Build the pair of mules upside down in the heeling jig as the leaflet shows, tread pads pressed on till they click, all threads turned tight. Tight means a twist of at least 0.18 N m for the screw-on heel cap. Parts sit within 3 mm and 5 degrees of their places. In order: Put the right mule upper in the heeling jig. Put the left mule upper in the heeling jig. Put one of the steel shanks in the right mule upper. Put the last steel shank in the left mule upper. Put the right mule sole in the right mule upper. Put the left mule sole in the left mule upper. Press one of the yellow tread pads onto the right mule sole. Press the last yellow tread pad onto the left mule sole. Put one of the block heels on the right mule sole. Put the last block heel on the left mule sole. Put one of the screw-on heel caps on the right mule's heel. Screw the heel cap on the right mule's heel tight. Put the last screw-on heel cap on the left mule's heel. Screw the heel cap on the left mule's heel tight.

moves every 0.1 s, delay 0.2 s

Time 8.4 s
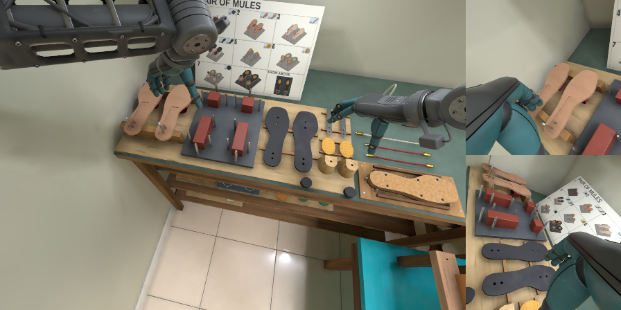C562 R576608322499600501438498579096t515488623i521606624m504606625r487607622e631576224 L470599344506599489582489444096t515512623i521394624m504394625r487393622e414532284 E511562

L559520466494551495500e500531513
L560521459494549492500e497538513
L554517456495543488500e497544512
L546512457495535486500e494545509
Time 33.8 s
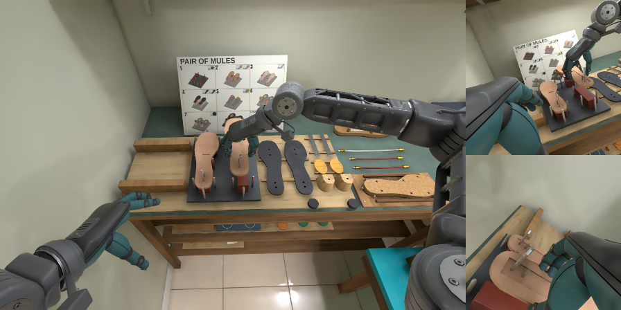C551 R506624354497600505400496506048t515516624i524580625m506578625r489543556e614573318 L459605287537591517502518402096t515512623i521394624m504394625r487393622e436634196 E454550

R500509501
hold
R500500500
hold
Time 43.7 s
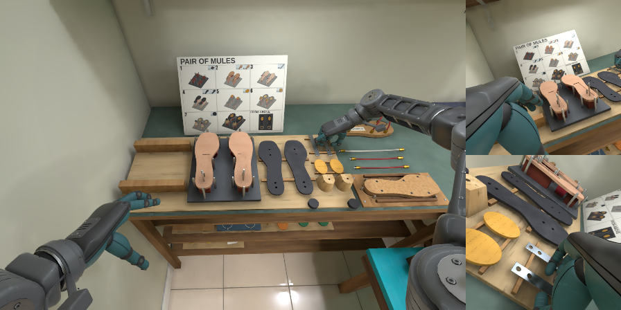C551 R593657391497600500400497498015t517526606i517568608m506543575r490540566e619575314 L459605287537591517502518402096t515512623i521394624m504394625r487393622e436634196 E454550

hold
hold
Rt501505500i501495500
hold
Ri501495500
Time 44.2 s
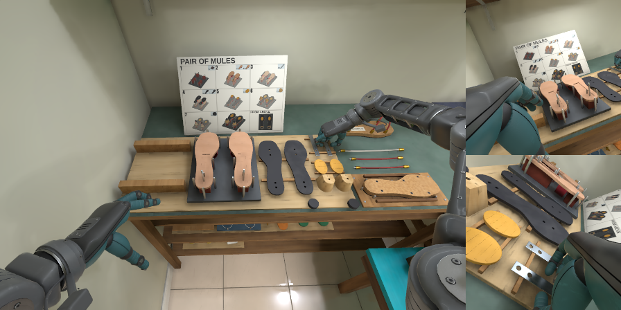C551 R593658391497600500400497498015t517526606i517568608m506543575r490540566e619575314 L459605287537591517502518402096t515512623i521394624m504394625r487393622e436634196 E454550

Ri500495500
Rt500501500i500495500
Rt500501500i500495500
Rt500503500i501495500
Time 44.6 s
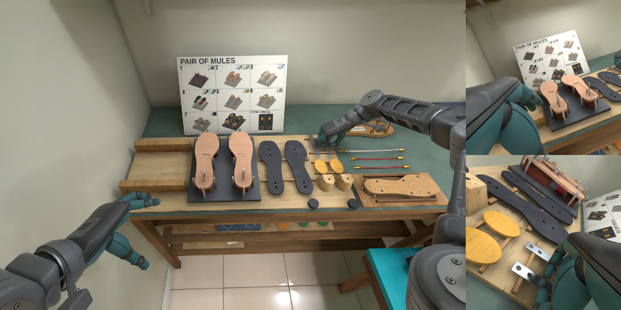C551 R593658391497600500400497498008t518530606i518563608m506543575r490540566e619575314 L459605287537591517502518402096t515512623i521394624m504394625r487393622e436634196 E454550

Rt500504500i501495500
Rt500500499i500499499
Rt500502498i500496497m500500498r500500498
Rt500503498m500500497r500500497
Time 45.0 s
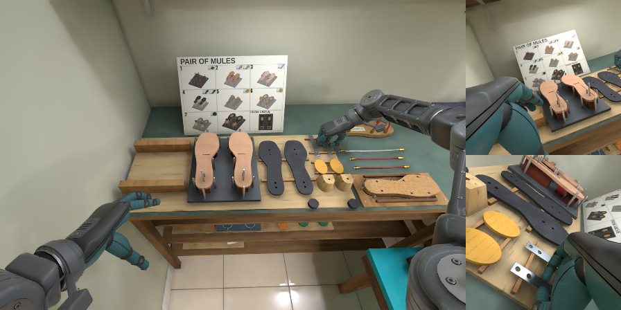C551 R593657391497600500400497498004t518532607i518559609m506543575r490540566e619575314 L459605287537591517502518402096t515512623i521394624m504394625r487393622e436634196 E454550

R500497500t500505498i501495498m500500497r500500497
R500494500t500504498m500500497r500500497
R500491500m500500497r500500497
R500491500m500500497r500500497
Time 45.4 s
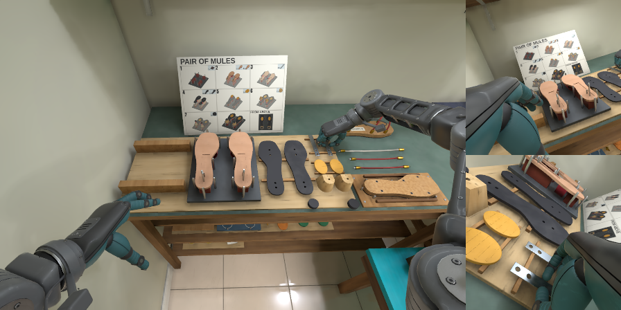C551 R593657391497600500400497498004t518532607i518559608m506544572r490540564e619575314 L459605287537591517502518402096t515512623i521394624m504394625r487393622e436634196 E454550

R500494500
Rm500500497r500501498
hold
hold
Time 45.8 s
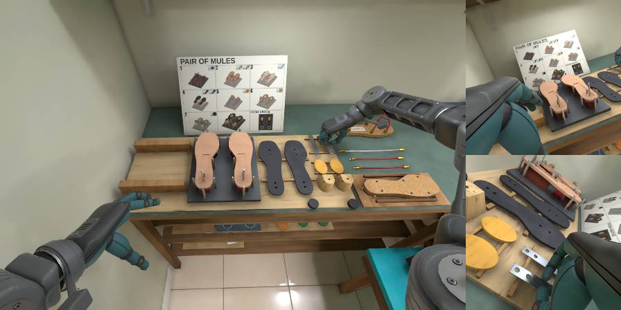C551 R593654391497600500400497498004t518532607i518559609m506544569r490540560e620574313 L459605287537591517502518402096t515512623i521394624m504394625r487393622e436634196 E454550

R496495499m500501498r500501498
R490491497
R480489493
R470489490
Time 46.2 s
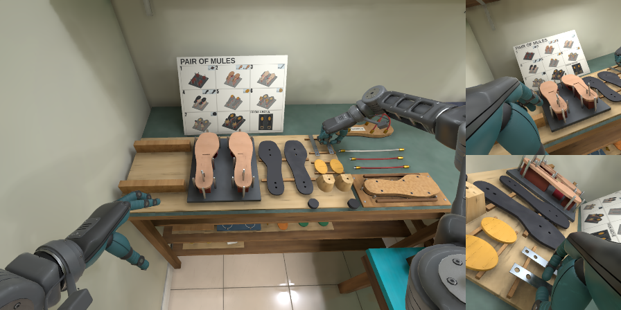C551 R593654391497600500400497498004t518532607i518559609m506544566r490541559e620573313 L459605287537591517502518402096t515512623i521394624m504394625r487393622e436634196 E454550

R460488487
R453488485
R450487483
R449487482
